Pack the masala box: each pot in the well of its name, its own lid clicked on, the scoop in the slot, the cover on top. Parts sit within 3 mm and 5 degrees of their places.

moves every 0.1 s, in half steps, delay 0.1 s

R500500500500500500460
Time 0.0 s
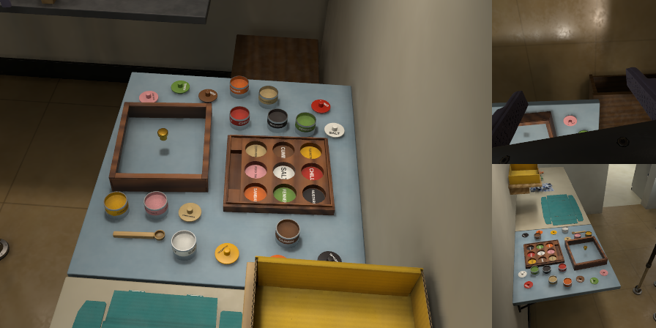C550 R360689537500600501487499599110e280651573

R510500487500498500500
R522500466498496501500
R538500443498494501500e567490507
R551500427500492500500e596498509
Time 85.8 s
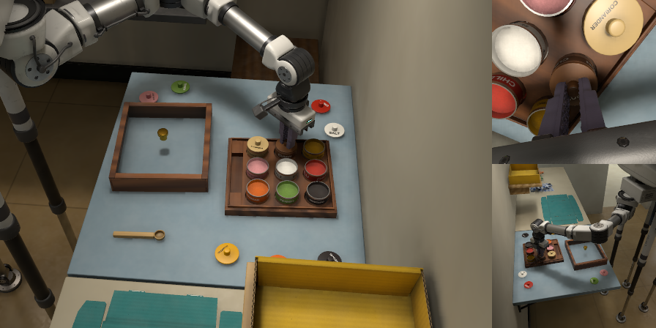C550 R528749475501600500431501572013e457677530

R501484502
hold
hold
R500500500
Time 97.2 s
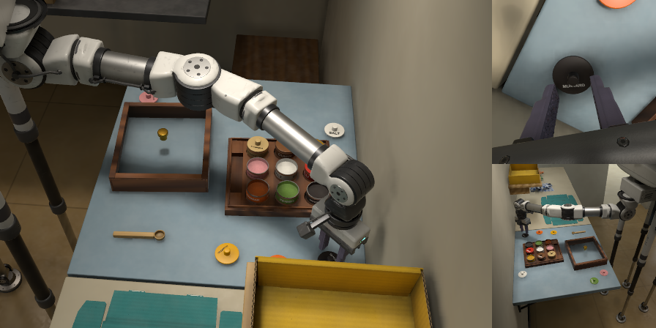C550 R549753400500600500431500573036e478687455

hold
hold
R500510500
R503520501
R503524501
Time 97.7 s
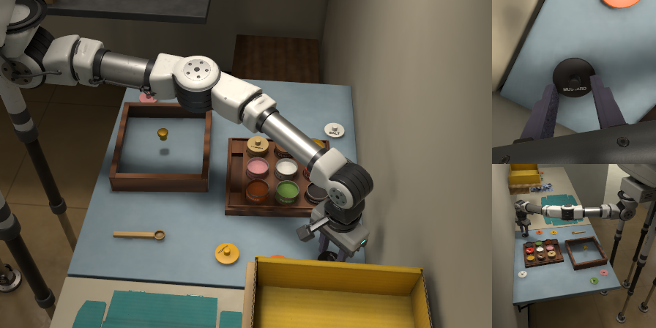C550 R550755400500600500431500573036e478688455

R500520500
R498512501
R500504500
hold
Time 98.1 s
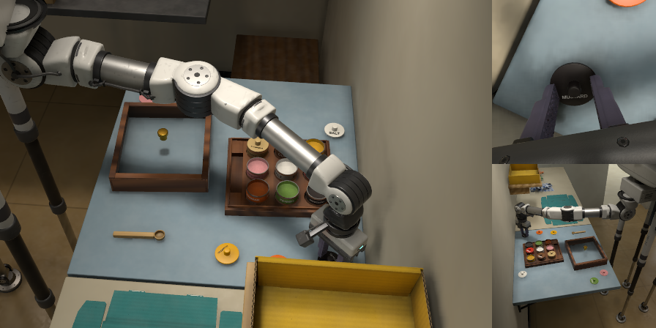C550 R550759401500600500431500573036e478690454

hold
R500502500500500500470
hold
hold
hold
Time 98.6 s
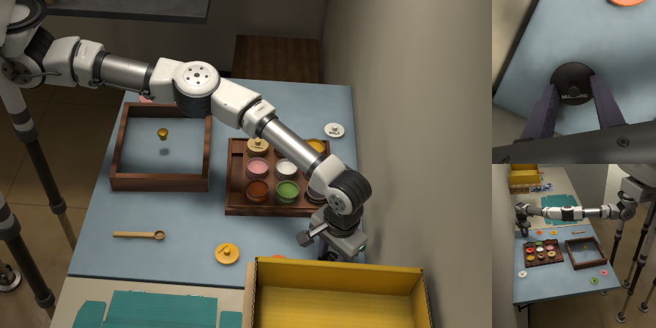C550 R550759401500600500431500573034e478690454

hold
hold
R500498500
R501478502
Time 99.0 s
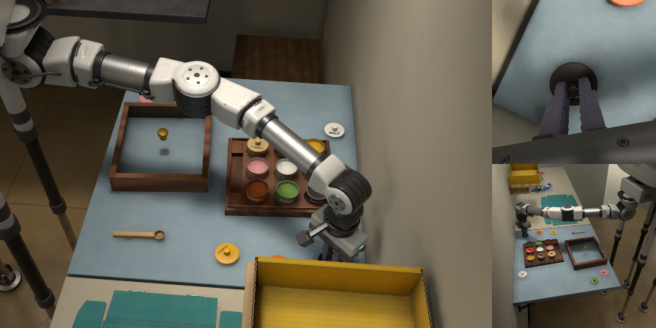C550 R550759401500600500431500573013e478690454

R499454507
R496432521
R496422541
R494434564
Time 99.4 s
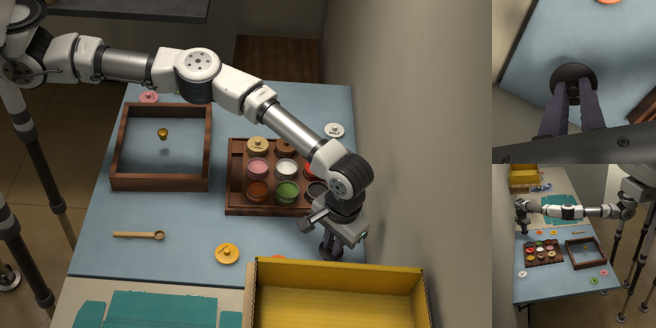C550 R550748404500600500431500573013e479685459

R489454584
R488476595
R489490599
R489500597
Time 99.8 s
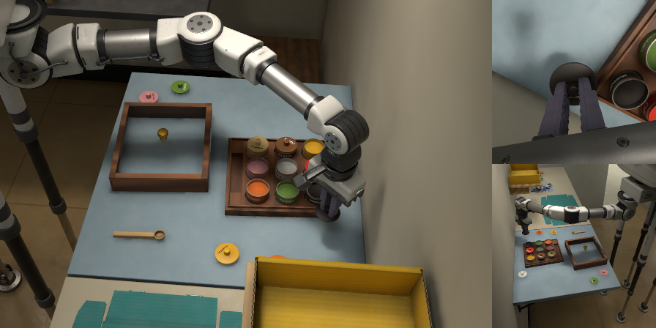C550 R547740422501600500431501573013e479678478

R489502593
R491506572
R494508546
R496506521
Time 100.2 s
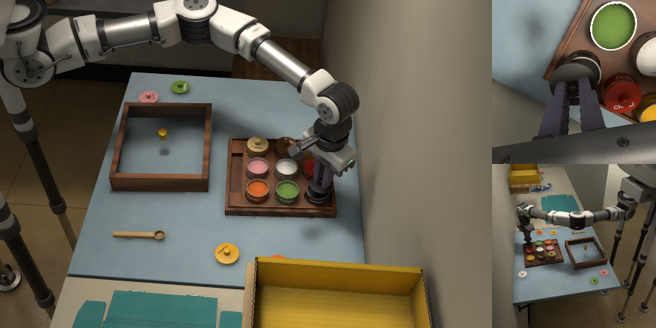C550 R545740440500600500431500573013e476676496

R499502507
hold
hold
R502512499
R503524501
